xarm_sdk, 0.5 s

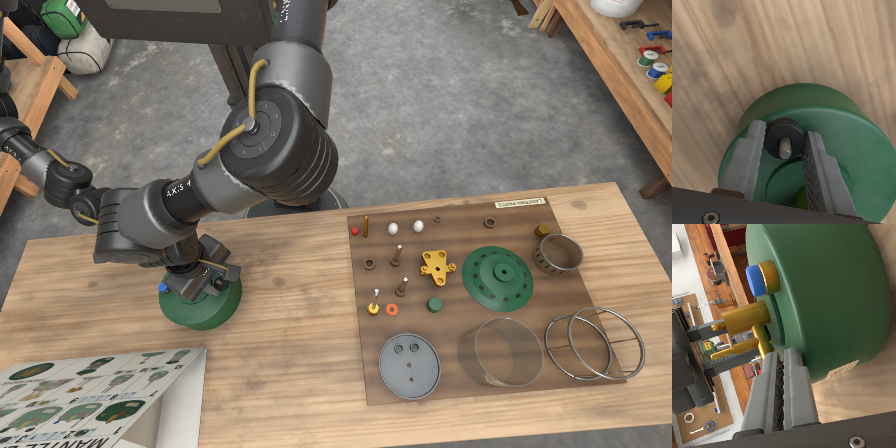R 474 -20 85, 35 89 -30, -11 -28 -95, 3. L 509 96 86, 1 1 -100, 94 -35 0, 29. Base. Camera 651 413 735, -43 -13 -89, -17 98 -6
right.set_servo_cartesian([473.8, -19.9, 85.1, -107.3, 0.3, -21.6])
right.set_gripper_position(25)
left.set_servo_cartesian([509.5, 96.2, 86.3, 179.9, -0.8, 69.4])
left.set_gripper_position(227)
base.move(0.0, 0.0, 0.0)

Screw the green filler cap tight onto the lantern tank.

right.set_servo_cartesian([474.0, -19.5, 81.9, -107.8, 0.3, -21.6])
right.set_gripper_position(54)
left.set_servo_cartesian([509.1, 102.9, 113.4, 180.0, -0.7, 70.4])
left.set_gripper_position(302)
